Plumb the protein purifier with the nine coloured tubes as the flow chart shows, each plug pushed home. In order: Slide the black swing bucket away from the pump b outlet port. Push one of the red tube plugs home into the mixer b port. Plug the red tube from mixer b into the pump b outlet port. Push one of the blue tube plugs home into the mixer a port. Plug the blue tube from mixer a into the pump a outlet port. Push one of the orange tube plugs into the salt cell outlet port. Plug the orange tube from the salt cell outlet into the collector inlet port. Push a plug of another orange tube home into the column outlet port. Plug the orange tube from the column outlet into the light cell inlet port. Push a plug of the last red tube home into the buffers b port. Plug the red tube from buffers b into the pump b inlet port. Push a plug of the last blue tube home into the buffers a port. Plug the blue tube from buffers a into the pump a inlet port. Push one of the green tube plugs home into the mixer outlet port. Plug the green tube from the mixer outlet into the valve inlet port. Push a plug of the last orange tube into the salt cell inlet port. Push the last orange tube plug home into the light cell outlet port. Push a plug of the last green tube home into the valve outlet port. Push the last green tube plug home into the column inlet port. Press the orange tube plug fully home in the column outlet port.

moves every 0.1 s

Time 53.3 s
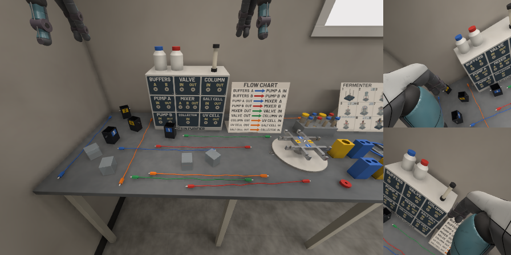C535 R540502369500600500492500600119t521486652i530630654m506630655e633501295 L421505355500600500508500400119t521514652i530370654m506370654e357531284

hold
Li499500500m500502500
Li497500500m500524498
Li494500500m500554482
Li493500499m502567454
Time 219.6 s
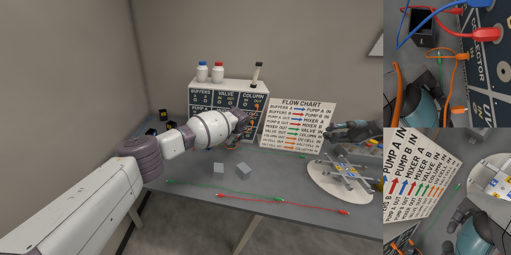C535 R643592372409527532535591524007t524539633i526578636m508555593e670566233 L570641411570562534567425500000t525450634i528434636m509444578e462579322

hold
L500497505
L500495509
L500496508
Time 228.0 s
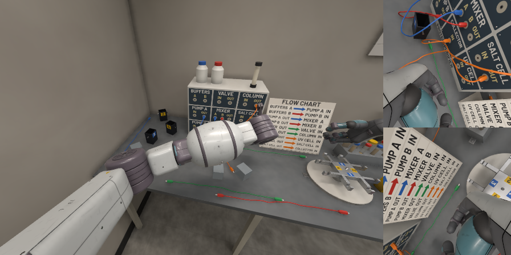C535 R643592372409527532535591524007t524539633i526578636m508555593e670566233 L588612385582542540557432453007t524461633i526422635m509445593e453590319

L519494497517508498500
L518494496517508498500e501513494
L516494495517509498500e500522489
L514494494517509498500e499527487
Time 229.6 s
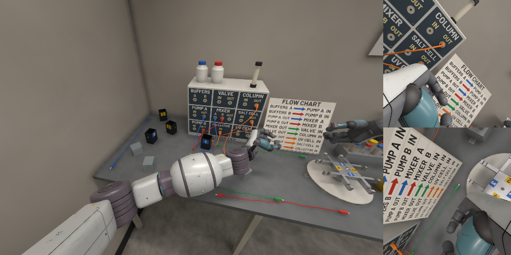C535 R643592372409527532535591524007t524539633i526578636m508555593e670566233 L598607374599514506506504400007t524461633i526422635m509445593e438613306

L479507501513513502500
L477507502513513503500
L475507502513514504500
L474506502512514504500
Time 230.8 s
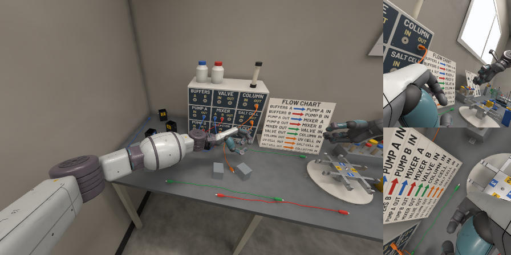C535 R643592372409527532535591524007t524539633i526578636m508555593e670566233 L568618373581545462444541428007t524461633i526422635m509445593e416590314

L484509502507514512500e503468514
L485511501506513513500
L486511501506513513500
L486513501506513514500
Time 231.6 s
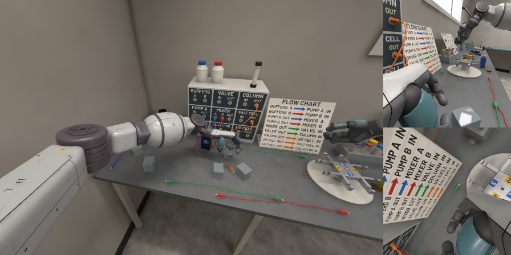C535 R643592372409527532535591524007t524539633i526578636m508555593e670566233 L552633374538577449409520464007t524461633i526422635m509445593e426569323

L491527501503509516500
L493525501503508514500
L495520501502506511500
L496516501502504509500
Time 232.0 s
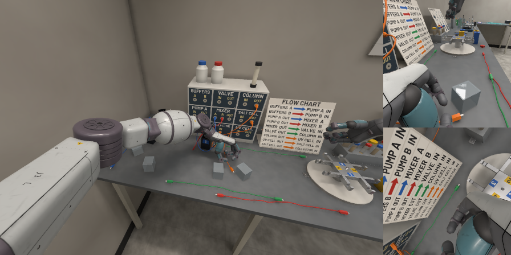C535 R643592372409527532535591524007t524539633i526578636m508555593e670566233 L548644374516584448403503475007t524461633i526422635m509445593e436566326

L497509501501503506500
hold
hold
L500499500
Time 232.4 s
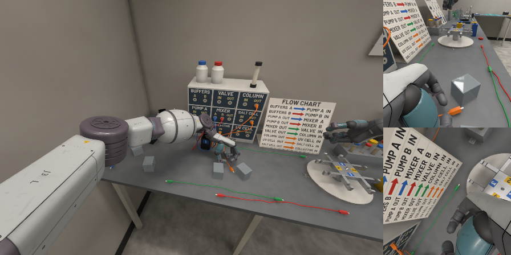C535 R643592372409527532535591524007t524539633i526578636m508555593e670566233 L547646374510585448403498477007t524461633i526422635m509445593e439565326

hold
hold
L506511497503503501500
L511522494505507501500
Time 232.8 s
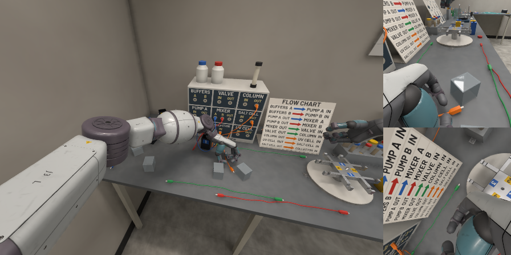C535 R643592372409527532535591524007t524539633i526578636m508555593e670566233 L549649374508587451402498480007t524461633i526422635m509445593e440565326

L510523494
L504517498501502501500
L500510501
L500506500
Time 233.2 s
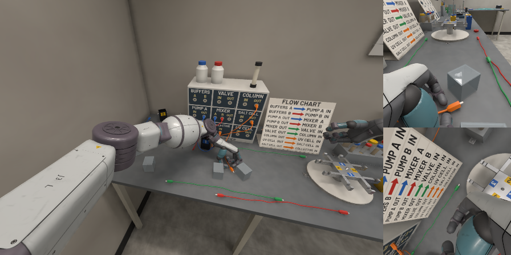C535 R643592372409527532535591524007t524539633i526578636m508555593e670566233 L550655373505587452401497484007t524461633i526422635m509445593e445569325

Lt500501500
hold
Lt499497501i500503501
Lt499496501i500504501
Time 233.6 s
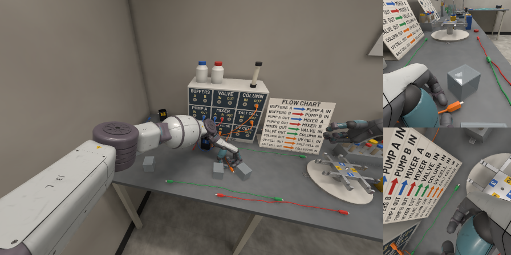C535 R643592372409527532535591524007t524539633i526578636m508555593e670566233 L550655373505588452401497484006t525461633i527423635m509445593e445570326

hold
Lt499497500i500505500
Lt499497500i500505500
hold
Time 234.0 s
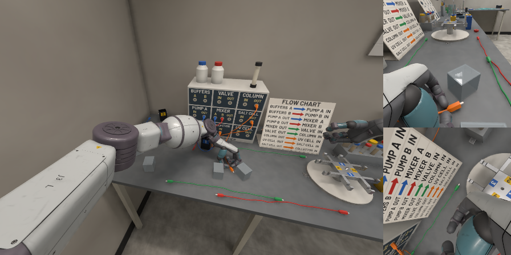C535 R643592372409527532535591524007t524539633i526578636m508555593e670566234 L550655373505588452401497484000t525457633i527429635m509445593e445570326

Lt499497500i500504500
Lt499497500i500504500
Li500504501
Lt499497501i500504501
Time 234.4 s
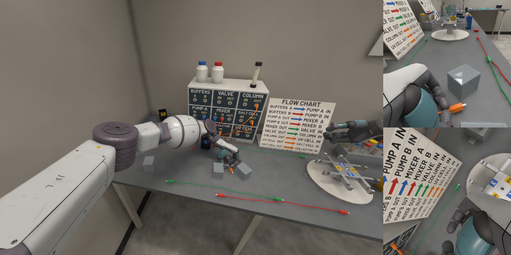C535 R643592372409527532535591524007t524539633i526578636m508555593e670566234 L550655373505588452401497484000t525455633i528433635m509445593e445570326

Lt499497501
Lt499501501i500501500
Lt500491496i502509495m500500498
Lt502482490i504517488m500501496
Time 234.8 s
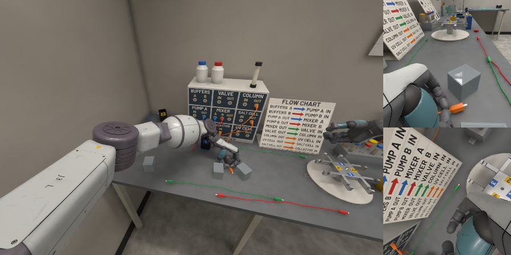C535 R643592372409527532535591524007t524539633i526578636m508555593e670566233 L550655373505588452401497484000t525453632i528435635m509445592e445570326

Lt503476486i505523484
Lm500500496
L499502499m500500496
L499497499t503478487m500500496
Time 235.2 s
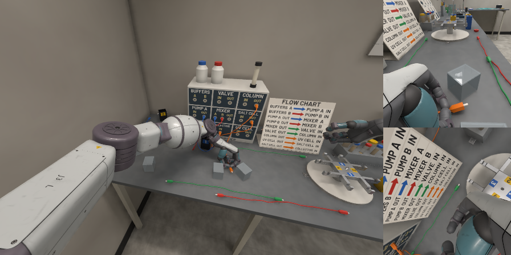C535 R643592372409527532535591524007t524539633i526578636m508555593e670566233 L550655373505588452401497484000t525452632i528436635m509446587e445570325

L499491499i505522484m500500496
L500483500t503479488i505521485m500500496
L500477500t502482490i504518488m500500496
L500474500t501486493i503515491m500500496
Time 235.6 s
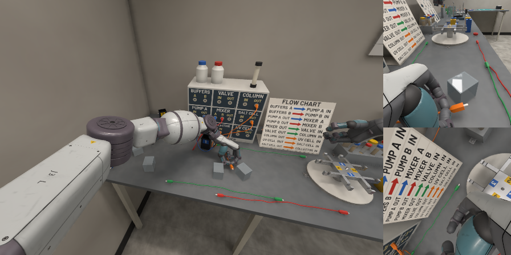C535 R643592372409527532535591524007t524539633i526578636m508555593e670566233 L550649373505588452401497484000t525452632i528436635m509446582e443565326

L500479500t500489495i502511493m500500496
L500489500t501489495m500499497
hold
Lm500498499
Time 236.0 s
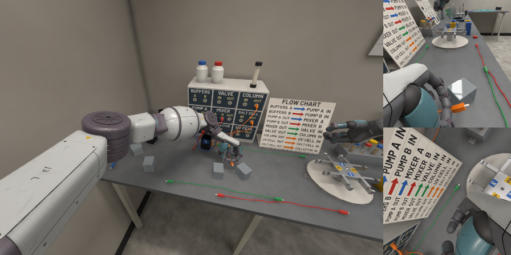C535 R643592372409527532535591524007t524539633i526578636m508555593e670566233 L550643373505588452401497484000t527452633i531436636m509445578e441562327

Li499512492m500499500
Lt498491495i498510493
Lt498493497i498508495m500500502
Li501508495m500501503
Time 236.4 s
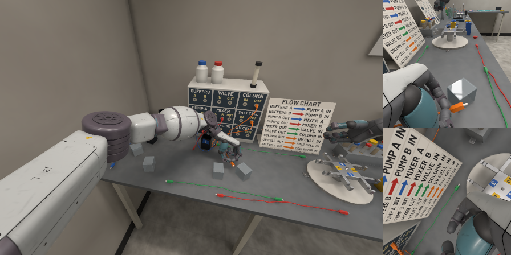C535 R643592372409527532535591524007t524539633i526578636m508555593e670566233 L550643373505587452401497484000t525452633i528435636m509444579e441562327

Lt501492496i502509494
Lt501491495
Li502510494
Lt501490495i502510493
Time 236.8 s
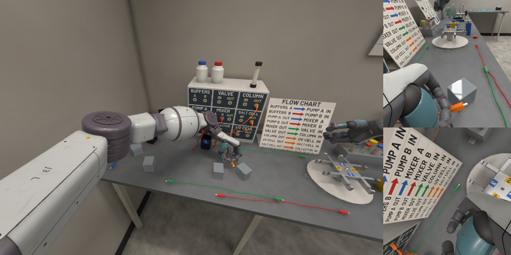C535 R643592372409527532535591524007t524539633i526578636m508555593e670566233 L550643373505587452401497484000t525452633i528436636m509445581e441562327

Li503511493m500500499
Lt501489494
Lt501488494i503512492m500499499
Lm500499499
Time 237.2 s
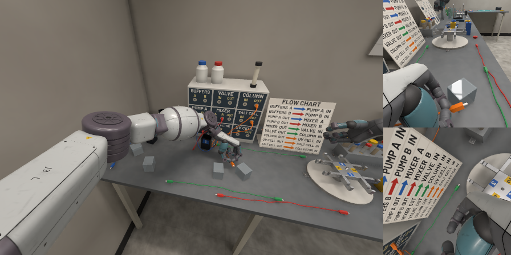C535 R643592372409527532535591524007t524539633i526578636m508555593e670566233 L550643373505587452401497484000t525452633i528436636m509445580e441562327

L500494500501500500500
L500480499502502500500m500500499
L501470497505505499500
L502473494509509499500
